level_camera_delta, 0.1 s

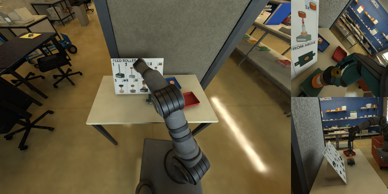R 73 511 493, 0 100 0, 100 0 9, 26, tips 11 19 105, 20 57 106, 5 58 106. Base. Camera 1510, 0 79 61, 100 0 0

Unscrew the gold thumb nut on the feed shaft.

R500500500500463500484t501505499i500498499m500499499 B500500500
